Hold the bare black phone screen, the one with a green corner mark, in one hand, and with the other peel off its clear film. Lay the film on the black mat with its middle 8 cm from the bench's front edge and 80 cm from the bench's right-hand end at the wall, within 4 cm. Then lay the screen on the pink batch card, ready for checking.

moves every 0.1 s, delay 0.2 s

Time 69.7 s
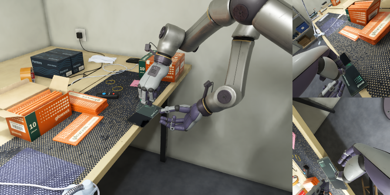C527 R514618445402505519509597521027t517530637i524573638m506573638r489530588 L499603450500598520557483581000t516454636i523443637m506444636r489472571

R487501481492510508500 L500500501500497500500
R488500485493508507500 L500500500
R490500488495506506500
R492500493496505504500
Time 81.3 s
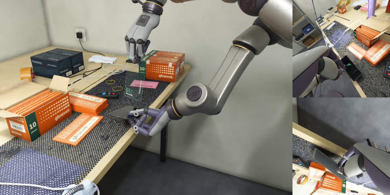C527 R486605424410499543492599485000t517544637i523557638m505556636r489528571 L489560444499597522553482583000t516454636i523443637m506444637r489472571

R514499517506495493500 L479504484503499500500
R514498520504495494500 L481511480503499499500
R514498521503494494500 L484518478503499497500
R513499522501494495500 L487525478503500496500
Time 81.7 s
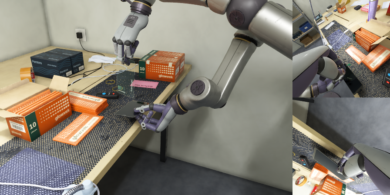C527 R491605429408503539501600494000t517544637i523557638m506556636r489528571 L481559441498596526552479583000t516454636i523443637m505444637r489472571

R513499523500493495500 L488529478503500496500
R513499522500493495500 L490530479503500497500
R513499522499493496500 L490530480503501497500
R513499521499493496500 L489530477503501496500
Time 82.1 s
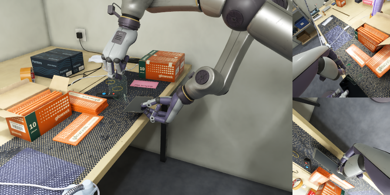C527 R497604439405510529510599498000t517544637i523557638m505556636r489528571 L474570430503595531550472582000t516454636i523443637m505444637r489472571

R512499521499494496500t508538479i498477489m500487492 L489529476503500496500
R512498522499494496500 L487529473504500497500
R512498523500493495500 L486529474504501497500
R512498522500493495500 L487529474503500497500
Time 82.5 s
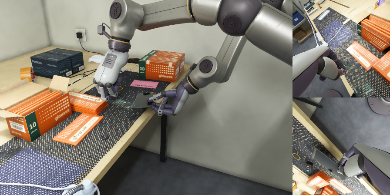C527 R503604448403517519517599498000t517544637i523557638m505556636r489528571 L469583420508593536549465580000t516454636i523443637m506444637r489472571

R512499522499493496500 L488529475503500498500
R513499523499493496500 L488527477504500498500
R513498523499493495500 L489525481504500498500
R513498522499493495500 L491522485504500498500
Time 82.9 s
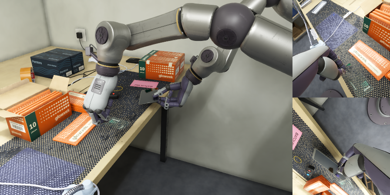C527 R508604458403524508524597499000t517544637i523557638m506556636r489528571 L464596409513590541548459578000t516454636i523443637m506444637r489472571

R512499521499493496500 L493517488504501498500t502469484m500514492
R509499517500495497500 L496512492503501499500
R506499512500497498500 L497508494502500499500
R503500506500498499500
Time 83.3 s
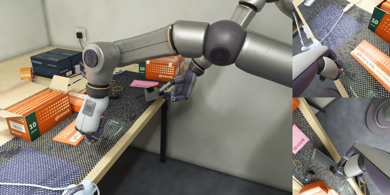C527 R514603467405530497530595501000t517544637i523557638m506556636r489528571 L460606402516587546547452574000t516454636i523443637m506444637r489472571

hold
hold
L500500500
Lt501476489i499518491m500510494
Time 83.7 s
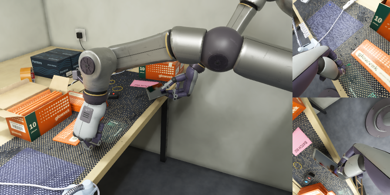C527 R515603471405532494532595502000t517544637i523557638m505556636r489528571 L460608401517586548546450573000t516454636i523443637m506444637r489472571

L500501500t500492497i500506497m500504498
L499501500t500501500i500499500m500499500
Lt500501500
L499500500t500501500i500498500m500498500
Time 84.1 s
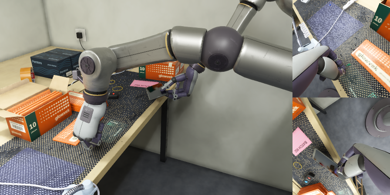C527 R515603470405532494532595502000t517544637i523557638m506556636r489528571 L460608401517586548546450573000t517454636i523443637m506444637r489472571

L499500500t500502500i500498500m500498500
L499500499t500506500i501494500m500494500r500500503
L499499499t500512500i501487500m500488500r500499509
Rt507538479m500488492 L499499499t500516500i502483499m500484500r500499512
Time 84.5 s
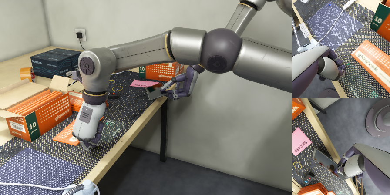C527 R515603470405532494532595502000t517544637i523557638m506556636r489528571 L459608401517586548546450573000t517457636i523440637m506441637r489472571

L498498498t500515500i502477499m500485500r500498511
L497497496i502479499r500498508
R500499500 L499498497i501486500r500499505
L499498497
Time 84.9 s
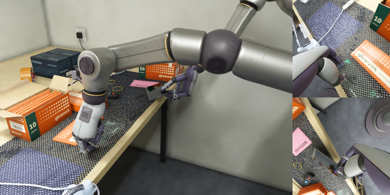C527 R515603471405532494532595502000t517544636i523557638m506556636r489528571 L459608401517586548546450573032t517472636i525423636m506425637r489471582

L498497496i500499501r500500502
L498496495i500502501
L499493495499500501500i500505501
L499488494497500502500i499506501
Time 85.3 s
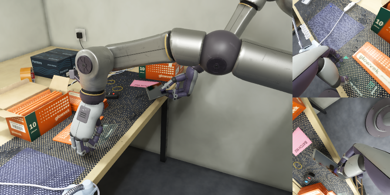C527 R515603470405532494532595502000t517544636i523557638m505556636r489528571 L458607399517586548546450573045t517477636i526410636m505420637r489470587

L502483494495500502500i499506501m500500501
L504478494493500503500i500505501
L506474494493500504500i500504500
L509474496493500504500
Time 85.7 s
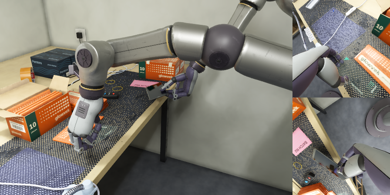C527 R515603471405532494532595502000t517544636i523557638m505556636r489528571 L458602396515588544547454575042t517477636i525417638m505420637r489470588

Ri498476488m500488493 L511476497493500504500
L510481499493500503500i500501500
L506489500
hold
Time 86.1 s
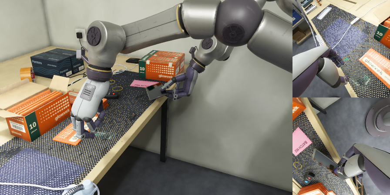C527 R515603471405532494532595502000t517544636i523557638m506556636r489528571 L461591394509593534550466580040t517477636i525420638m505420638r489470588

L500500499500500500500
hold
hold
hold
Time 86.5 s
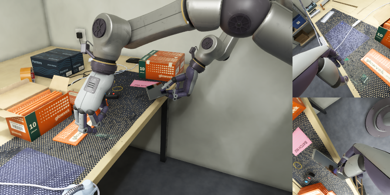C527 R515603471405532494532595502000t517544636i523557638m505556636r489528571 L463588394508595531550469581039t517477636i525421638m505420638r489470588

L498502501500499501500
L495505502500498501500i500499500
L493510503500498501500
L492515503498498500500i500499499
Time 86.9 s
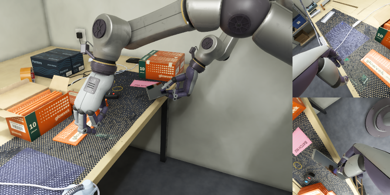C527 R515603470405532494532595502000t517544636i523557638m506556636r489528571 L463589394508595531550470581039t517477636i525421638m505420638r489470588

L492519505497498500500
L494523506496498501500
L497522506494497502500
L500521507493497503500
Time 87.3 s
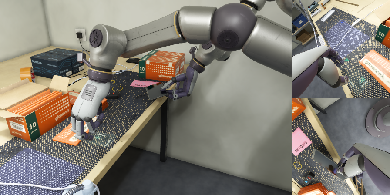C527 R515603471405532494532595502000t517544636i523557638m506556636r489528571 L459596395506596528547472584040t517477636i525420637m506420638r489470588

L502518509493498504500i500500501
L504515510493499504500
L505512512491500505500
L506508512490500505500
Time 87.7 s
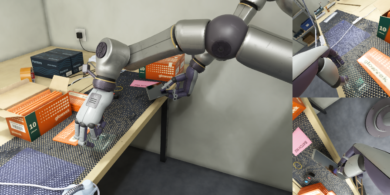C527 R515603470405532494532595502000t517544636i523557638m506556636r489528571 L459605398501598518545483588040t517477636i525420638m506420638r489470588

L506507512490499505500
Rm500489494 L504505509490499505500
L502504506492499504500
L501503504494500504500
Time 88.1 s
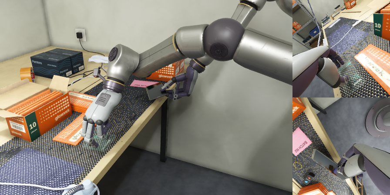C527 R515603471405532494532595502000t517544636i523557638m505556636r489528571 L461608403493600504544500590040t517477636i525420638m505420638r489470588

L501502501496500502500
hold
hold
hold
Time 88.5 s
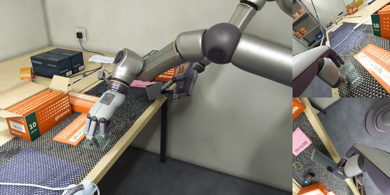C527 R515603471405532494532595502000t516544636i523557638m506557637r489528571 L461610404489599495544509589040t517477636i525420638m505420638r489470588

hold
L499500502497500502500
L498500504493500503500
L498501506492500504500
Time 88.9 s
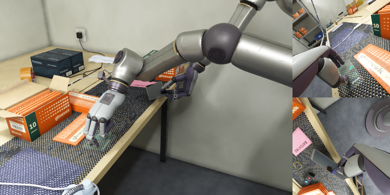C527 R515603470405532494532595502000t516544636i523557638m505557637r489528571 L461609404489599495544510589040t517477636i525420638m506420638r489470588

L499500505493500504500
L499501503495500503500
hold
L500502500
